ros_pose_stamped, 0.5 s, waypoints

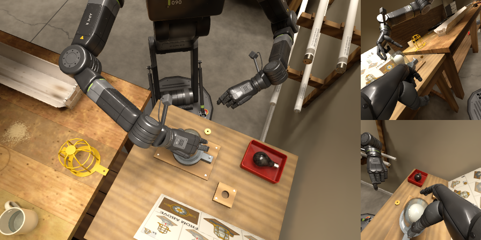R 522 -64 160, -33 22 -92, 53 85 0, 96, tips 15 -12 123, 23 101 126, 6 106 125, -10 40 66, -21 39 60. L 347 122 59, -6 -35 -94, -36 88 -31, 27, tips 15 -18 124, 16 -76 125, 6 -44 74, -10 -40 66, -22 -39 60. Base. Camera 789 -173 947, -39 10 -91, 16 99 4
right_pose: {position: {x: 0.5215, y: -0.0635, z: 0.1596}, orientation: {x: -0.270, y: -0.941, z: -0.058, w: 0.194}}
right_gripper: {position: 0.0960}
right_thumb: {thumb_x: 0.0150, thumb_y: -0.0122, thumb_z: 0.1227}
right_index: {index_x: 0.0234, index_y: 0.1014, index_z: 0.1257}
right_middle: {middle_x: 0.0061, middle_y: 0.1060, middle_z: 0.1254}
right_ring: {ring_x: -0.0099, ring_y: 0.0403, ring_z: 0.0660}
right_little: {little_x: -0.0212, little_y: 0.0389, little_z: 0.0599}
left_pose: {position: {x: 0.3468, y: 0.1217, z: 0.0586}, orientation: {x: 0.176, y: -0.968, z: 0.169, w: 0.059}}
left_gripper: {position: 0.0272}
left_thumb: {thumb_x: 0.0152, thumb_y: -0.0175, thumb_z: 0.1242}
left_index: {index_x: 0.0155, index_y: -0.0758, index_z: 0.1255}
left_middle: {middle_x: 0.0063, middle_y: -0.0436, middle_z: 0.0741}
left_ring: {ring_x: -0.0099, ring_y: -0.0400, ring_z: 0.0661}
left_little: {little_x: -0.0215, little_y: -0.0388, little_z: 0.0597}
base: {forward: 0.0000, left: 0.0000, turn_left: 0.000}

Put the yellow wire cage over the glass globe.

right_pose: {position: {x: 0.5169, y: -0.1498, z: 0.2014}, orientation: {x: -0.270, y: -0.941, z: -0.058, w: 0.195}}
right_thumb: {thumb_x: 0.0151, thumb_y: -0.0121, thumb_z: 0.1227}
right_index: {index_x: 0.0237, index_y: 0.1055, index_z: 0.1240}
right_middle: {middle_x: 0.0060, middle_y: 0.1062, middle_z: 0.1253}
right_ring: {ring_x: -0.0100, ring_y: 0.0401, ring_z: 0.0655}
right_little: {little_x: -0.0209, little_y: 0.0388, little_z: 0.0600}
left_pose: {position: {x: 0.3466, y: 0.1215, z: 0.0587}, orientation: {x: 0.176, y: -0.968, z: 0.169, w: 0.059}}
left_gripper: {position: 0.0275}
left_index: {index_x: 0.0159, index_y: -0.0757, index_z: 0.1254}
left_middle: {middle_x: 0.0063, middle_y: -0.0440, middle_z: 0.0742}
left_ring: {ring_x: -0.0100, ring_y: -0.0401, ring_z: 0.0662}
left_little: {little_x: -0.0210, little_y: -0.0388, little_z: 0.0591}
